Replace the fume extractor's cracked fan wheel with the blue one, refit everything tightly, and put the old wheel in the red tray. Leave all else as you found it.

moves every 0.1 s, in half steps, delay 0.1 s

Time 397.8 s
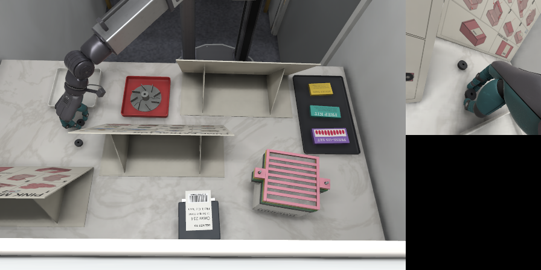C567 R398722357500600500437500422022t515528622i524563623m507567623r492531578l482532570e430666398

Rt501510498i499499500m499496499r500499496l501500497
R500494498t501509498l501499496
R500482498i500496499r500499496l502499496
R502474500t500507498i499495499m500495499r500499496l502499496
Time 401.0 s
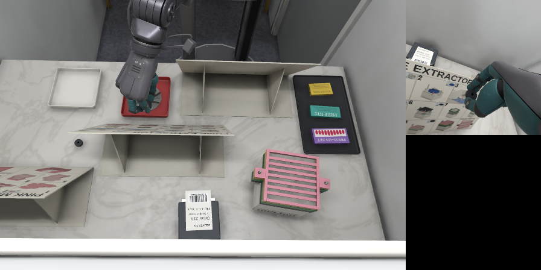C567 R473648333499600500458500409017t515531621i523561623m507565623r492529564l483531556e490604383

R588492441500484500500
R586500437500484500500t502512496i499496499m499493497
R584508437500484498500t502514496i499495499m499492497
R584512439498484498500
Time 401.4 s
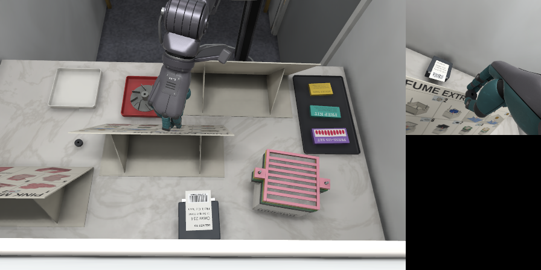C567 R492646321499600501468500405017t515531621i524561623m506565623r492529564l483531556e503602372

R586516443498486498500i499494499
R588520449498486498500
R590524455500486500500
R589532461500488500500
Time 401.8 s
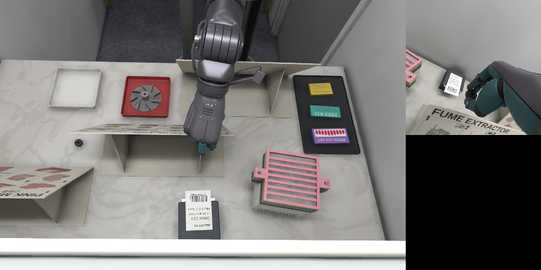C567 R511649308500600500479500402017t515530622i524561623m506565622r492529564l483531556e516604361

R591540469498490498500
R591546479498492498500
R584552487500494500500
R578560491500496500500t502512496i499496499m500493497
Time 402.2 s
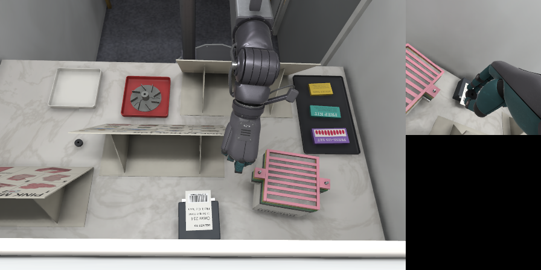C567 R531658302499600500487500401017t515530622i524561623m506565622r492529564l483531556e532611355

R562564494500496498500t501511496m500494497
R538562497t501512496m500493497
R516546499t501514495i499495498
R504522500t501513496i500496499
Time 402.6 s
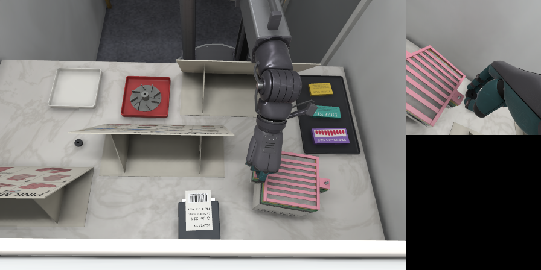C567 R545671300500600501489500401018t515530622i523561623m506564622r492529564l483531556e542623353

Rt501510497m500495498
hold
Ri499496499
Rm500494498
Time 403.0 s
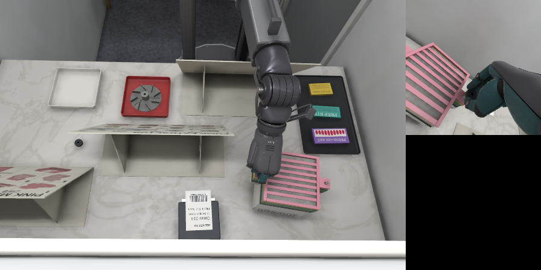C567 R546674301500600500489500401018t515530622i524562623m506565622r492529564l483531556e543625353

hold
R496500500
hold
hold
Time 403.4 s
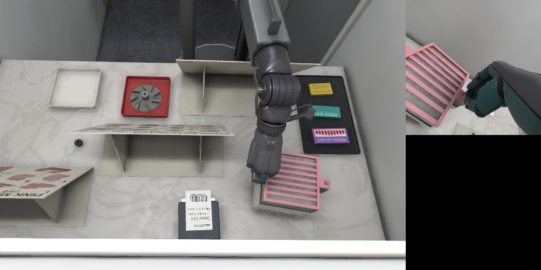C567 R545674301500600500489500401018t515530622i524562623m506565622r492529564l483531556e543625353

hold
R500508498
R504518496
R504518496
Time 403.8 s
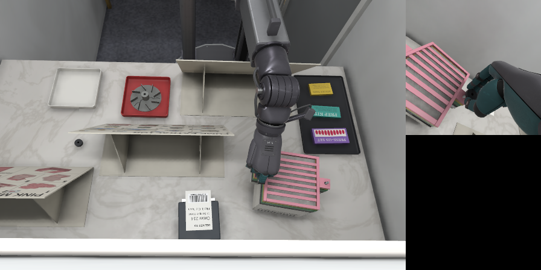C567 R546675300500600500489500401018t515530622i524562623m506565622r492529564l483531556e543625353

R500512498
R498508500
R498508500
hold
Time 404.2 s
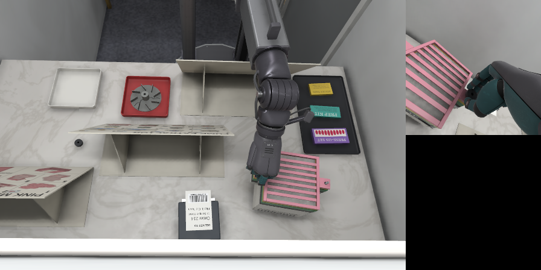C567 R546678300500600500489500401018t515530622i524562623m506565622r492529564l483531556e543628353

hold
hold
R498504498
R498508498
R498508500
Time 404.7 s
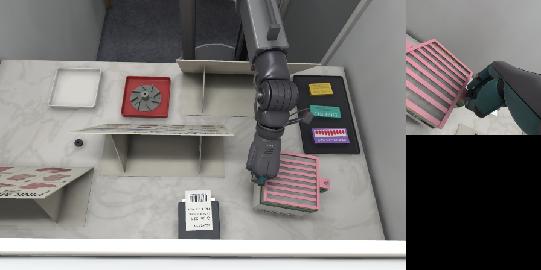C567 R546679300500600501489500401018t516530622i524562622m506564622r492529564l483531556e543629353

Rt499511497
R498502498t499512496i499496499
Rt499514496i499495499m500493498
R498502498500506500500t500515495i499494499m500493497
R498502498500532500500
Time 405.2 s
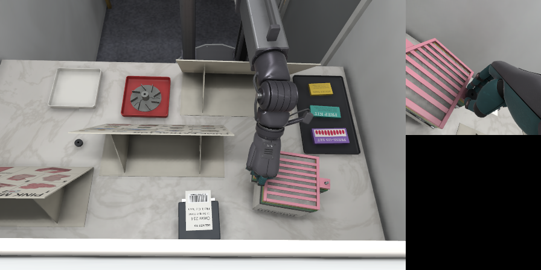C567 R546679300500600500489500401018t515530622i524561622m506564622r492529564l483531556e543629353

R496502498500556500500
R498502498500546502500m500492497
R498502500500518502500
hold
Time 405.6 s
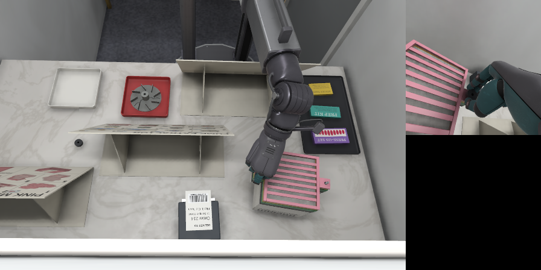C567 R546679300500600500460500408017t514530622i524560622m506565622r492529564l483531556e550630352

hold
Rt502511496i499496499m500494498
Rt500504499i500499500m500498499
Rt500499500i500501500m500501500r500500501
Rr500500501
Rt500499500i500501500m500501500r500500499
Rt500499500i500501500m500501500r500500499
Rt500497500i500503500m500503500
Rt500493500i499509500m500507500r500500503l500499504
